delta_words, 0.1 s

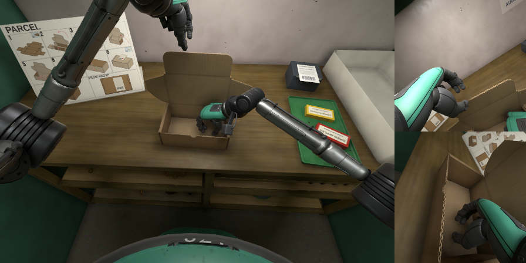R 41 523 377, 0 100 1, -87 0 49, 24, tips 15 27 124, 24 66 125, 7 66 125, -10 40 66, -21 39 59. L -32 226 447, 15 97 20, -9 22 -97, 24, tips 15 -28 124, 24 -66 125, 6 -66 125, -10 -40 66, -21 -39 59. Base. Head 3 50. Camera 541, 0 81 58, 100 0 0

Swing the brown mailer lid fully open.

R down 12 near 3 tipaway 0 open 1t504500501i500500500m500499500r500500500l501500499 L left 1 down 2 away 2 tipaway 0 open 1t500501500i500501500m500501500r500500499l500500500 B500500500
